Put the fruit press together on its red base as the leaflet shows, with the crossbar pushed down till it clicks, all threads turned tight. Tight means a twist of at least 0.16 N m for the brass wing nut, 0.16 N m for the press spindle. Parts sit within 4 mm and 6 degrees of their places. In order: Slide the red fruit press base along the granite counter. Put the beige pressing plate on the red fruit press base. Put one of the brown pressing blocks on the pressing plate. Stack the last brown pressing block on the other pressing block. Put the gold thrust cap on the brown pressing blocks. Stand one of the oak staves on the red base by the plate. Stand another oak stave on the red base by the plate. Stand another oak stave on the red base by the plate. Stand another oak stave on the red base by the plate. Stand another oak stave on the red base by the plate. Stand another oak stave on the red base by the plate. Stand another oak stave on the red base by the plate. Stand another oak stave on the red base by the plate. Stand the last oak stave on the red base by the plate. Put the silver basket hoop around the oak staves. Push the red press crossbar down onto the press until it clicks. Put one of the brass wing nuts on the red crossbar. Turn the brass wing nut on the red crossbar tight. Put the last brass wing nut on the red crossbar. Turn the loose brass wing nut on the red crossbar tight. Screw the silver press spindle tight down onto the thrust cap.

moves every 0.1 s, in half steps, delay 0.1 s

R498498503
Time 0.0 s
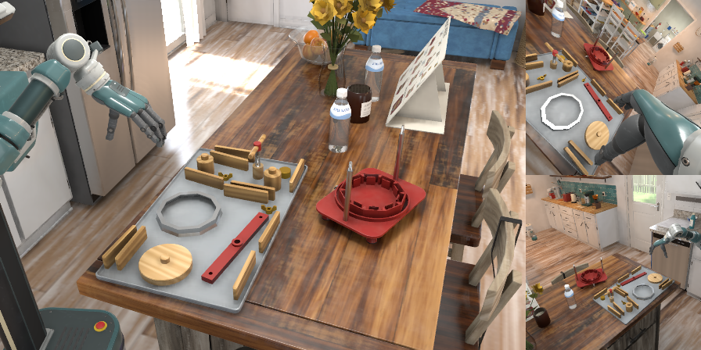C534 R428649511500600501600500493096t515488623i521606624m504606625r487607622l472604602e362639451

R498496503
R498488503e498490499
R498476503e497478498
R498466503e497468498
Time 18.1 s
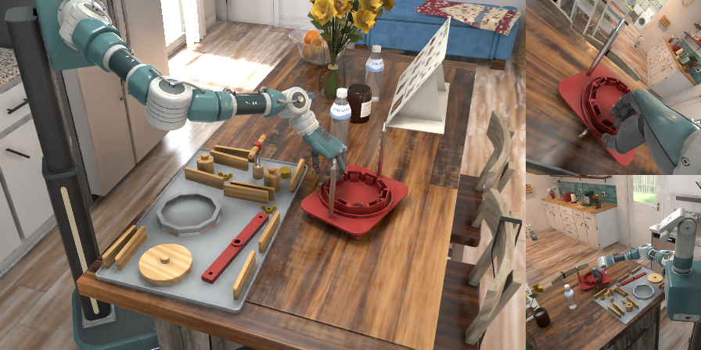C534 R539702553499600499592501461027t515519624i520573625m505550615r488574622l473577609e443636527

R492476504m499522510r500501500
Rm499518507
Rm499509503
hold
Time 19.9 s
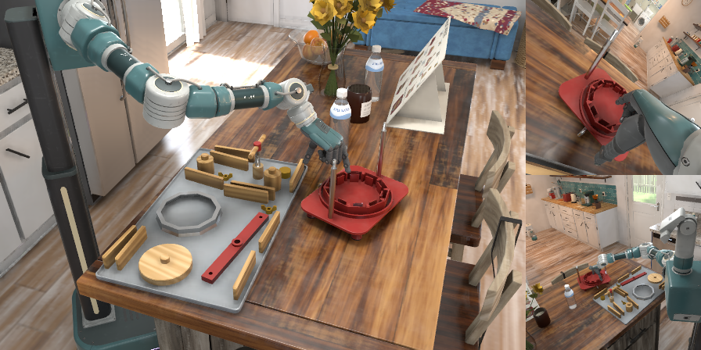C534 R539699553498600499592501461072t515488623i515605624m506544575r490540569l478539560e443635527

R498496503r500500498e499514504
Rr500500498e494532508
Re493538510
R497498500e492538511
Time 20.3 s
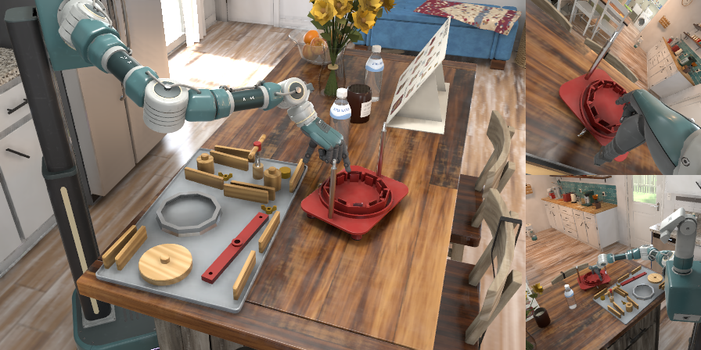C534 R539699554498600499592501461072t515487623i515605624m506544574r490540567l479539559e441640528

Re493540515
R497498500e489544517
R497498500e491546521
Re493546525
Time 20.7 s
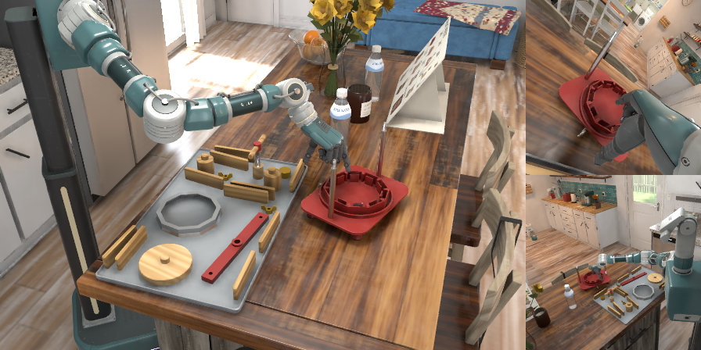C534 R539699554498600499592502461072t515487623i515605624m506544574r490540567l479539559e440649531

R499498502498500499500e494546528
R497498500e494546531
Re496544535
R497498500e497544540
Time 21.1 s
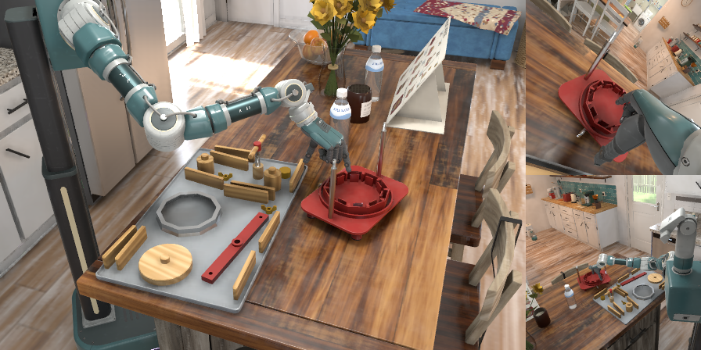C534 R539699553498600499592501461072t515487623i515605624m506544574r490540567l479539559e438659537

Re499542544
Re499530534
R497498500
hold
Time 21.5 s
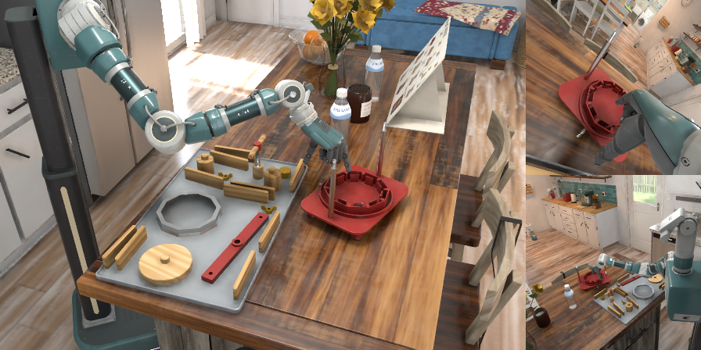C534 R539699554498600499592502461072t515487623i515605624m506544574r490540567l479539559e437665544

hold
hold
hold
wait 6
R478492493501504498500t500505502i500489502
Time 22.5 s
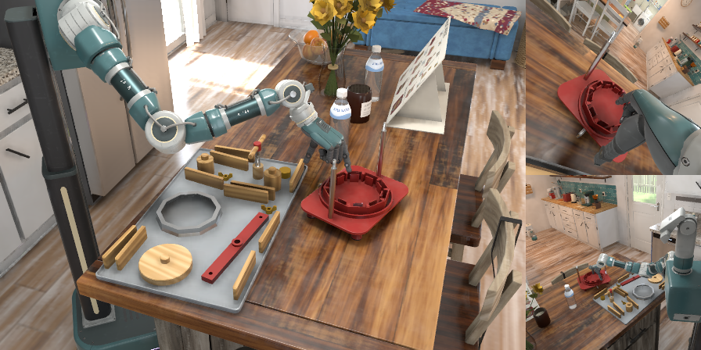C534 R539699553498600499592501461072t515487623i515605624m506544574r490540567l479539559e437665543

R458486483504508498500t500511502i500484502
R434486465508512496500t500511501i500484501
R416490449511516496500t500512500i500489500
R403496439512518494500t499510500i500489500
